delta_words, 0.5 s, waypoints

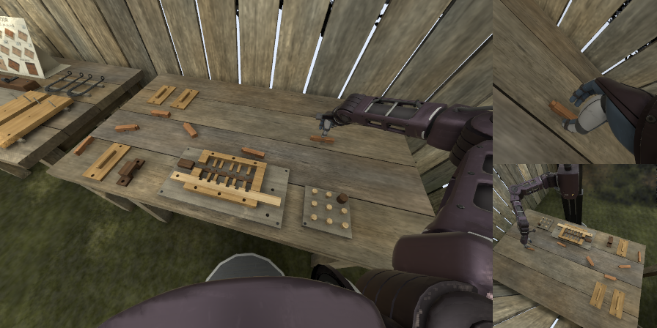R 308 463 490, 0 100 -1, 21 1 98, 32, tips 12 17 104, 20 62 105, 5 61 105, -9 34 55, -18 33 50. Base. Camera 539, 0 82 58, 100 0 0

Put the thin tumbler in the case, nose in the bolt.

R right 24 down 13 away 15 ccw 1 close 1t500500500i500500500m500500500r500500500l500500500 B500500500
